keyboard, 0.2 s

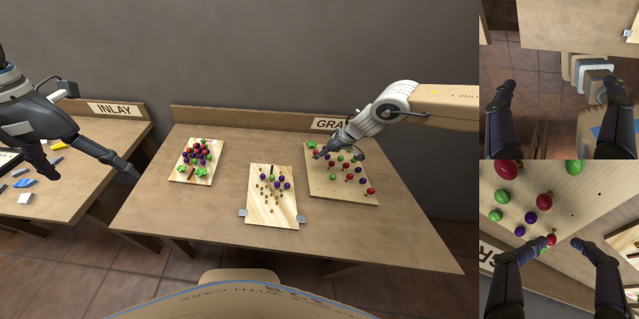R 336 467 447, -4 93 37, -85 16 -50, 34, tips 0 -26 146, 0 25 147. L -272 238 175, 0 100 0, 100 0 1, 126, tips 0 75 146, 0 -74 147. Base. Camera 558, 0 75 66, 100 0 0

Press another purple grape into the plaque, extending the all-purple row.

R> d33 f1 w20
